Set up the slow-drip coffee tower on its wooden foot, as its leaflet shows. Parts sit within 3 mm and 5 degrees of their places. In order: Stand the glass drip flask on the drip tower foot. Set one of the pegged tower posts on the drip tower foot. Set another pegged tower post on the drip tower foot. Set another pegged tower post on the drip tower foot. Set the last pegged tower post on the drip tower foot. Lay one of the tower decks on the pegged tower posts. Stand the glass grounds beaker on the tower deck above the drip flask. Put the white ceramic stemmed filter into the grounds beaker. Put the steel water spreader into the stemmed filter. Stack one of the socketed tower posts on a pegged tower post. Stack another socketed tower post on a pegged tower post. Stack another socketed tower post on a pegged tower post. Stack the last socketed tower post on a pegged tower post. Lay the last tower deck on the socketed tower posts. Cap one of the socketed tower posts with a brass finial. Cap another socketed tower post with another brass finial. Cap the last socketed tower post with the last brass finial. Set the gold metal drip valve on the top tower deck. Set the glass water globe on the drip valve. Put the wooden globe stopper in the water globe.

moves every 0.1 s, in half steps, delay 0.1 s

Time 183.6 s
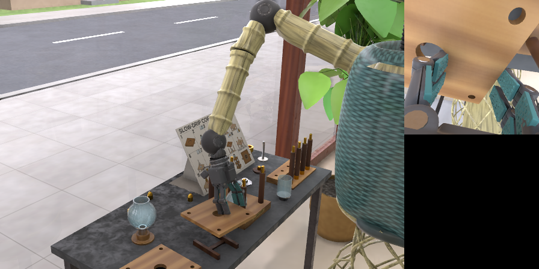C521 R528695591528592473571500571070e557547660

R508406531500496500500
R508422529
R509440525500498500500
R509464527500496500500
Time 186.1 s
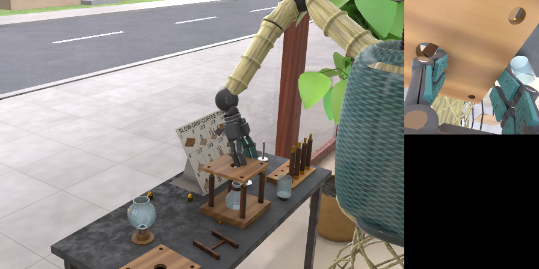C521 R543674639532592478558499581070e594531691

hold
R505498518
R512500537
R514502541
R510504533e521508519
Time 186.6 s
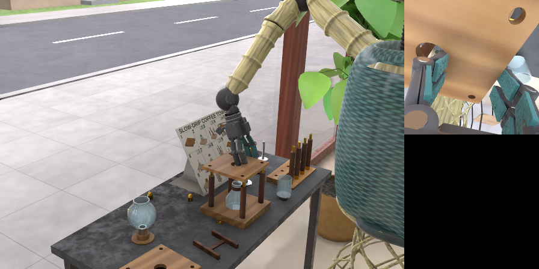C521 R544674643532592478558499581070e596531693

R503506518500498502500
R500508506
R500510500
R500512498
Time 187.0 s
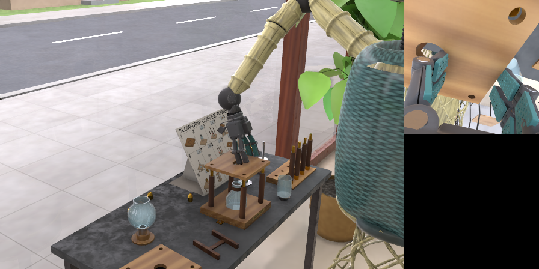C521 R545676648532592478558500582070e599533696

R500514500
R500516500
R500520498
R500524498
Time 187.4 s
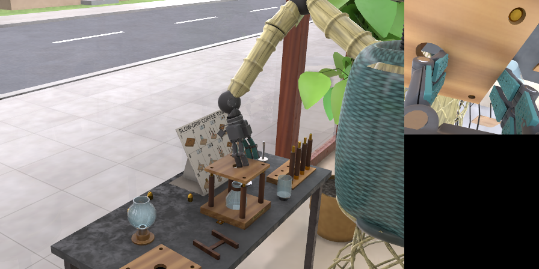C521 R545680648532592478558500582070e597535695

R500522500
R500516500e496516506
R500508500
hold
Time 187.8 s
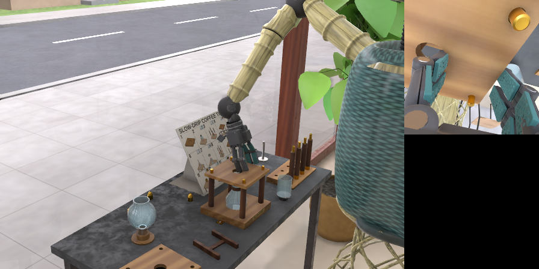C521 R545685648532592478558500582070e594538696

hold
R502504498500500500513
hold
hold
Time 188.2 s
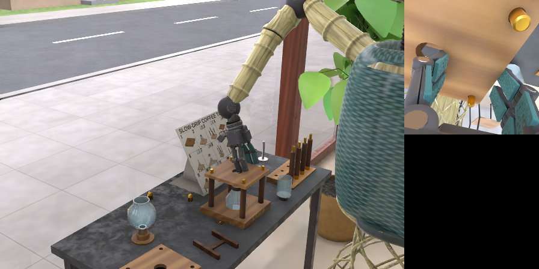C521 R545685648532592478558500582073e594538696

hold
R500494500
R502474500
R508454502
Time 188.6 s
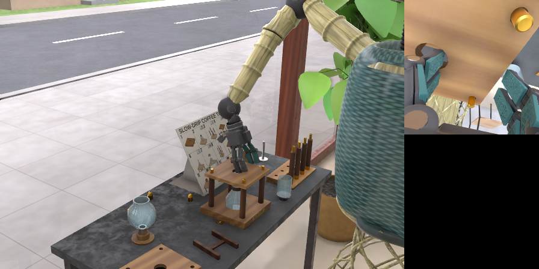C521 R546685648532592478558500582083e594538696

R531450510506506506500e552448501
R557458519511512513497e568434498
R579472526515514517500e571424488
R587488529519516519500e562420473
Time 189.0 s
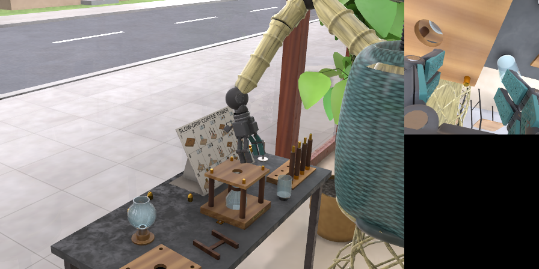C521 R552675650526594480562499579083e605527695

R577498524517516517500
R565504522515514515500
R561528523515514513500e469452438
R557548521513512513500e435476438
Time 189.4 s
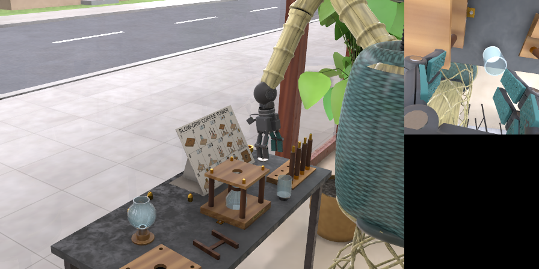C521 R569675656511599490571499571080e614512688

R541544514510508509500e431492448
R524532509508504504500e435498450
R518526507506504502500e435504450
R520526503504504502500e469516490
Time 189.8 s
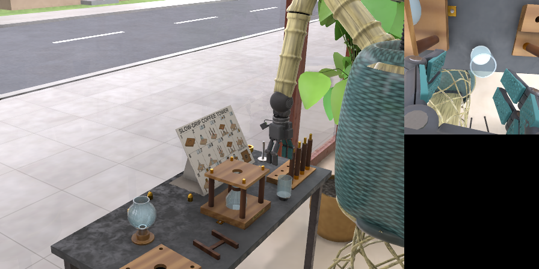C521 R579684660503600497575500566080e601509676

R518526503504502504500e513530545
R518528507504502504500e546544581
R519540511e551562595
R520554509502502502500e541578592
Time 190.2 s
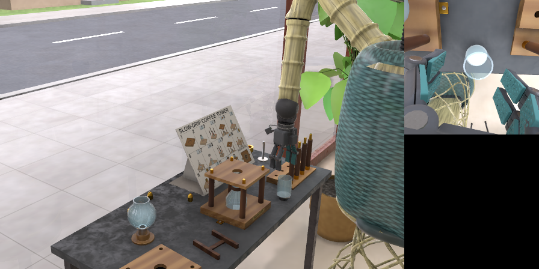C521 R583690661501600499577500564080e601515683

R512548503
R504532500
R502514498
hold
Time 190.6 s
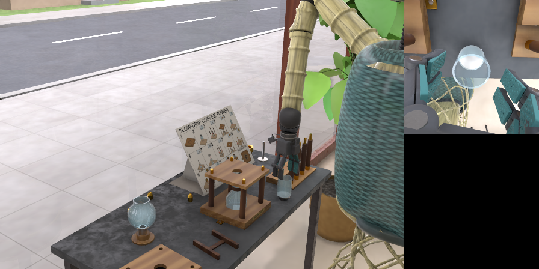C521 R586700662500600500577500563080e607529698

R500500498
hold
hold
hold
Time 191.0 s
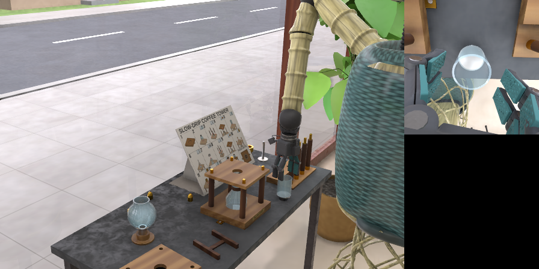C521 R586700662500600500577500563080e607530699

R500516500
R500534500
R500538502
R498532500
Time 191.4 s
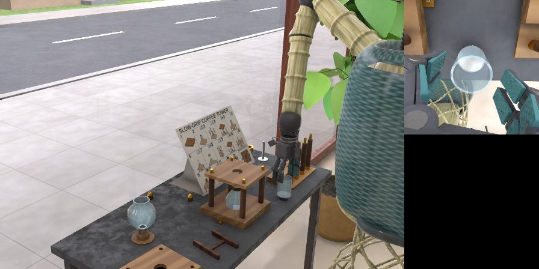C521 R586704662500600500577500563080e607535702

R500520498
R500512498
Re496504500
hold
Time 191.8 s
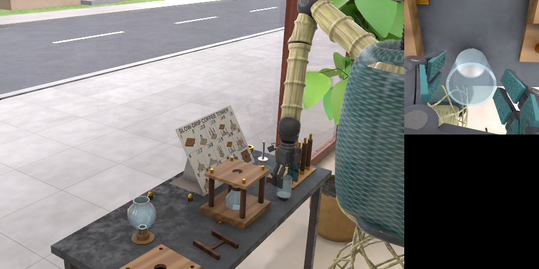C521 R586709662500600500577500563080e607541705

hold
R500498498500500500467
hold
hold
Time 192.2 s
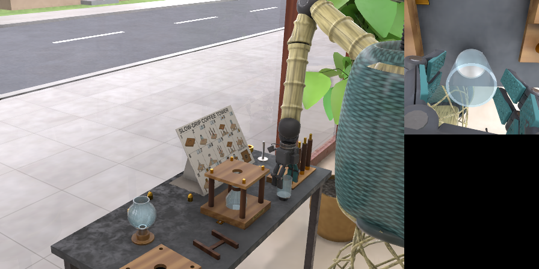C521 R586709662500600500577500563080e607541705

hold
hold
hold
R500496500
R498474498
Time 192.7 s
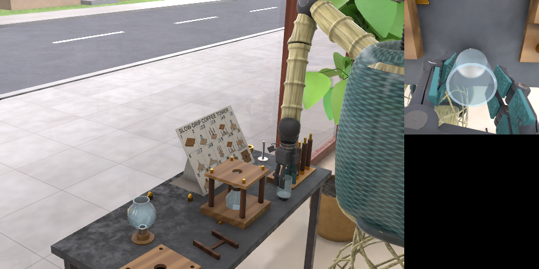C521 R586709662500600500577500563056e607541705

R496446494
R493422488e492406435
R491410485e481386409
R489406485
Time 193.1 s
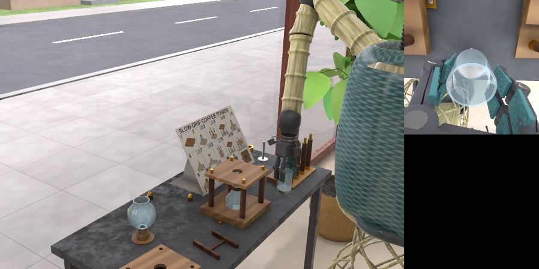C521 R585699661499600500577501563056e607529698

R489408485e483386381
R491412487e521406415
R489414487e574432472
R489414485e598448498
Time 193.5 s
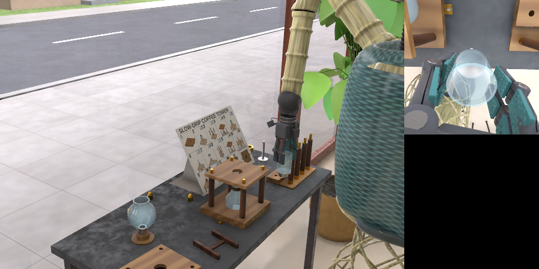C521 R583678658500600500577500563056e607504676

R483414485e606462510
R459424478e581482517
R433440474
R411466473
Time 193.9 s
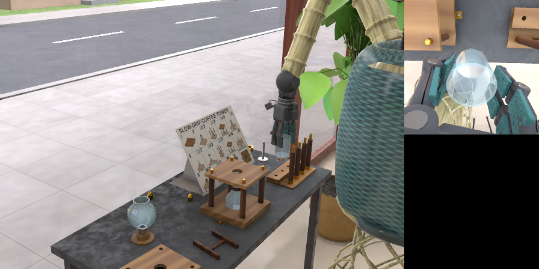C521 R578660654500600500577500563056e627495677

R401492472
R395504472e430528498
R395506472e430534500
R399508474
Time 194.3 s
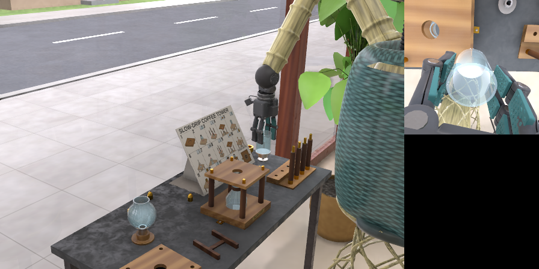C521 R557656648501600500577499563056e618499676

R403508476
R419514479
R443522485
R470526490e464524496
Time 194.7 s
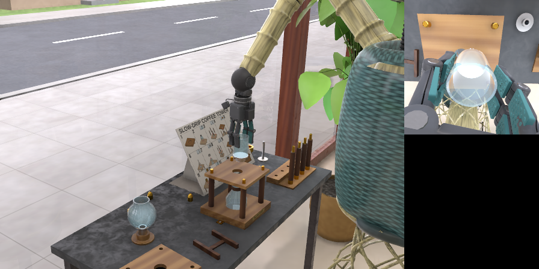C521 R536658643501600500577499563056e603505673

R490526497e478518501
R500516500e488508499
Re496502500
hold
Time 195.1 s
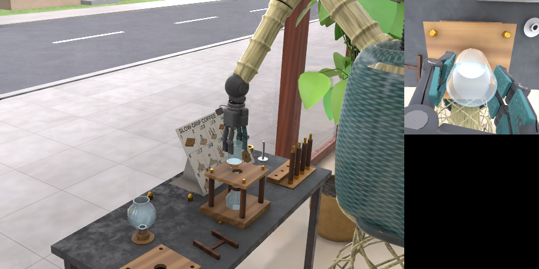C521 R532663642500600500577500563056e597509672

R502500500
R502500500
R509500490
R515502479
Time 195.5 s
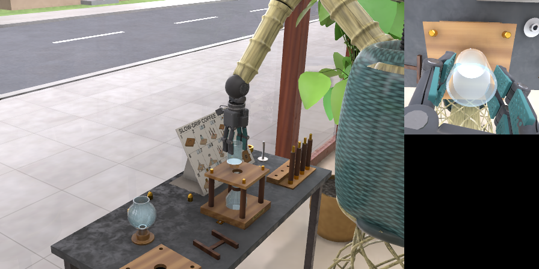C521 R532664642500600500577500563056e596509672

R515506479
R509510488
R504514496
R500516498
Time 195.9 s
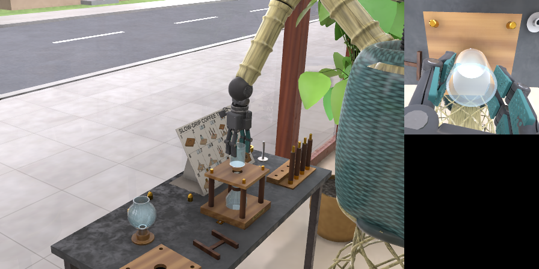C521 R535665638500600500577500563056e594507669

R500518498
R500520500
R500518500
R500516500
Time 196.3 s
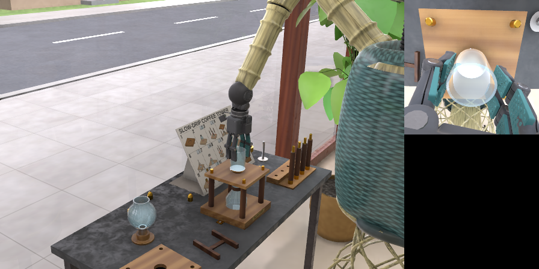C521 R535669638500600500577500563056e591509668

R500510500
hold
hold
R500504500500500500521
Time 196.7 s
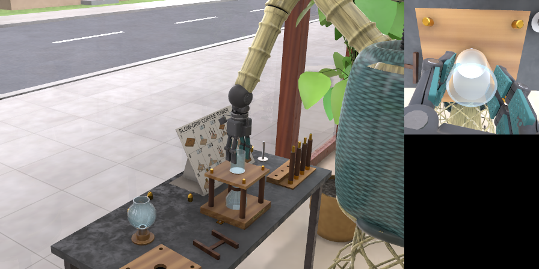C521 R535671638500600500577500563056e589510667

hold
R500502498
hold
R500488498e511498511
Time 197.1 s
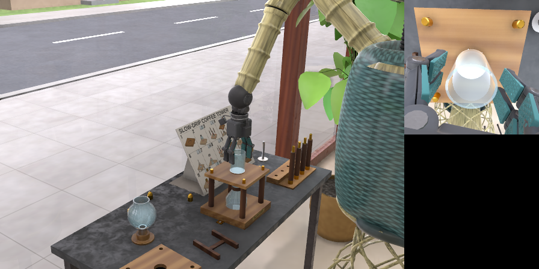C521 R535672638500600500577500563077e589510667

R500466500
R500446502
R502438502
R504444506e551480521
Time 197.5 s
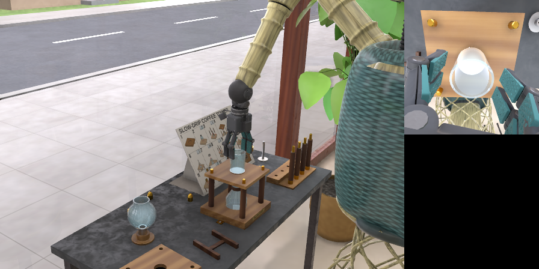C521 R535665638500600500577500563077e594507669

R505466516e541492524
R510488535500498498460
R519496559500496500460
R528500580500496500460e557514555
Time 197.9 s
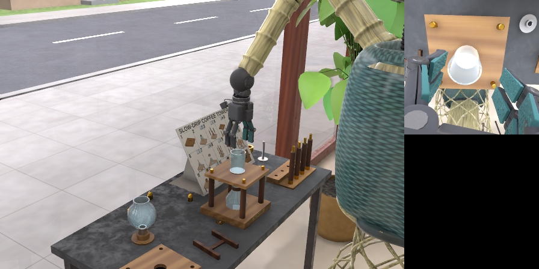C521 R537657642500600500577500564077e604505673

R533504588500494500469e561520564
R531514592500494500500e555522557
R529524592500494500500e547526551
R529530590500494498500e545532551
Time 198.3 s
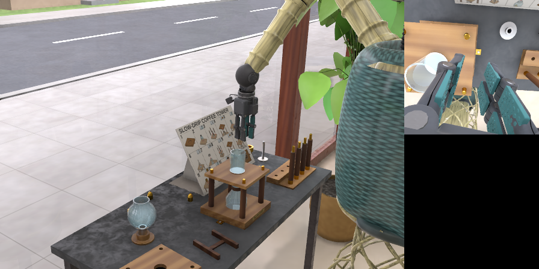C521 R543658662499600500574501567033e617509686

R531530592502494500500e543534549
R533532594502494500500e543534547
R533534594502494500500e544536545
R531534592502494500500e544538543
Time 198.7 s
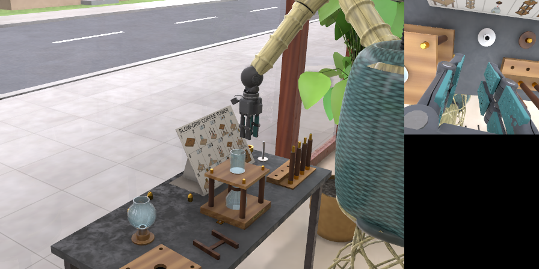C521 R550665682500600499571501571033e627517698

R531530592502492500500e544538539
R533532592500492498500e544540537
R531532592500494500500e542542534
R531532592502494500500e542542534
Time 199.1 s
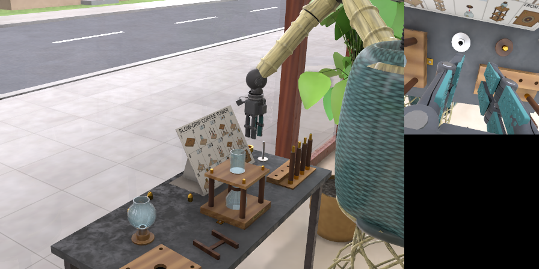C521 R557672703500600499567501574033e638526708

R531530590502494500500e540542532
R529532590502494500500e536544528
R531532592502494500500e535546526
R531532594502494500500e535546526
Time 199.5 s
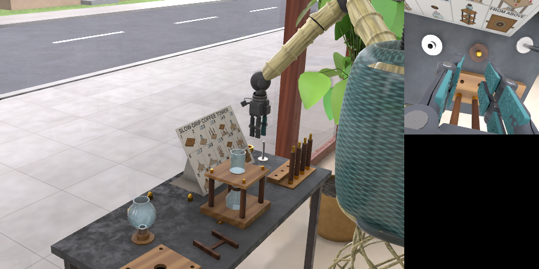C521 R564680724500600499563501577033e648536715

R531532592502494500500e531546524
R531534590502494500500e527548522
R529534588502496500500e523546519
R526534580500496500500e515544517
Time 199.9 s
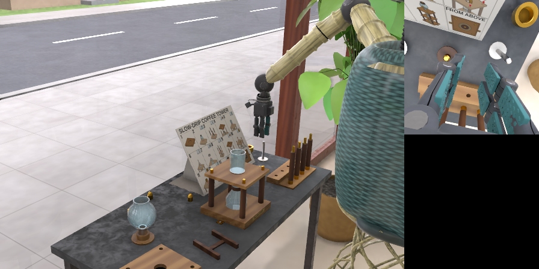C521 R571687745500600499559500580033e655547721

R521536561e505540514
R514534539502500500500e497530510
R505528516e492518506
R500518502e490508501
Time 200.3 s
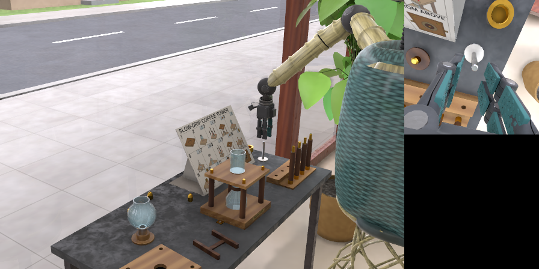C521 R576696759500600499558501581033e657557724

R498508496e494502500
hold
hold
R498512500
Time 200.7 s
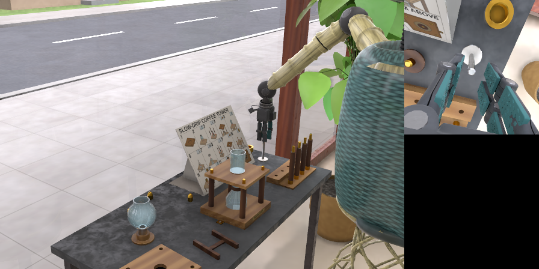C521 R576698759500600500558500581033e656558725

R498528500
R500530500
R500524500
R500516498
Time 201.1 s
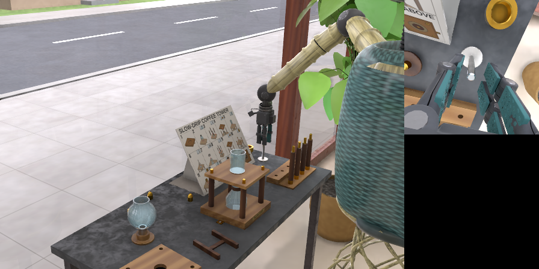C521 R576703760500600500558500581033e653560725

R500510498
hold
hold
R498498498500500500468
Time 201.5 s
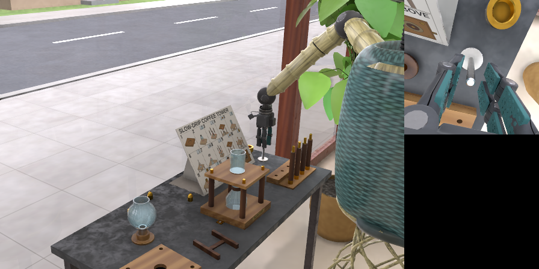C521 R576706760500600500558500581033e652562725

hold
hold
hold
R500494498
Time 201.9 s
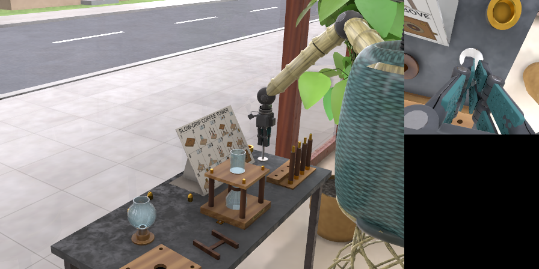C521 R576706760500600500558500581005e652562725

R498472494e514486497
R495450486e522472493
R488442463e515458489
R481442439e501448484
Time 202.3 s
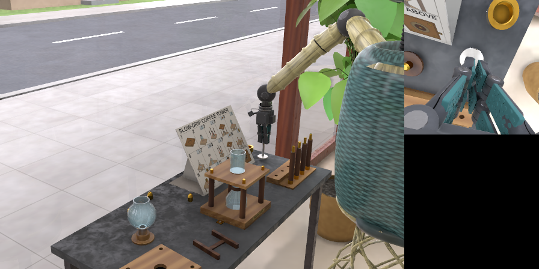C521 R575701758500600500558500581004e655559725

R474446424e491446481
R471448414e485448479
R471450412e483448477
R469448412e481450477
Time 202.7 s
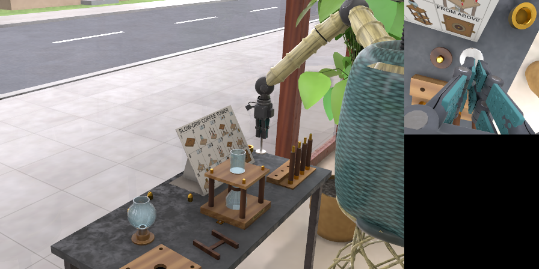C521 R570689743500600500558500581004e653547721

R469448412e481452477
R469450410e477450475
R471450410e476450471
R471448412e476452471
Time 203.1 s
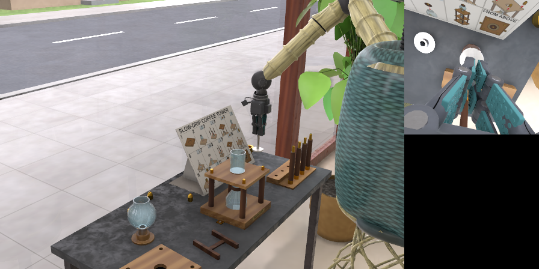C521 R564678723500600500558500581004e649535715

R469448412e476456471
R469450412e474456468
R471450412e474458466
R469450412e474458466
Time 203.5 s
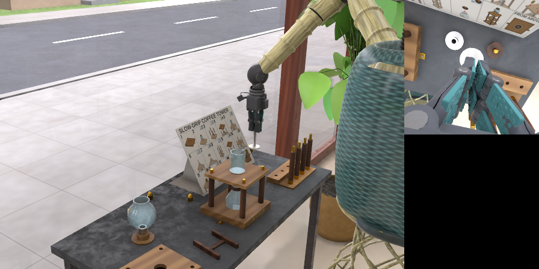C521 R557667704500600500558500581004e642524707

R469450412e474460464
R469450412e474460462
R471450412500500500500e474462462
R471448414e474462462
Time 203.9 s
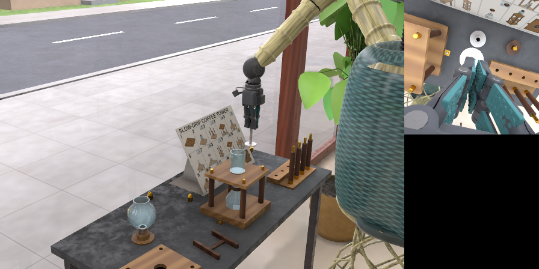C521 R551656684500600500558500581004e636514699

R471450412e474464460
R469450412e474466458
R469454412e472470458
R469456410e468470456
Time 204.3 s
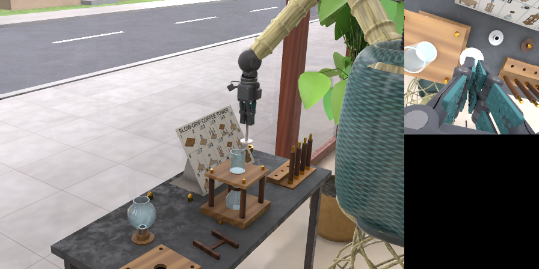C521 R544644665500600501558499581004e630506689

R469466410e462474456
R471474414e460480458
R476488431e462488466
R483502449e467496476
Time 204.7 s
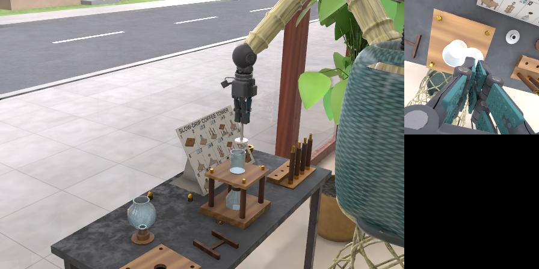C521 R538637645500600501558499581004e621500679

R489514473e475502489
R496518494
R500512500
hold
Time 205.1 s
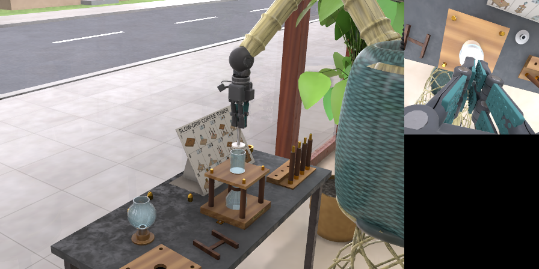C521 R535639638500600500558500581004e615499675

hold
R500510498
R498520498
R498522500
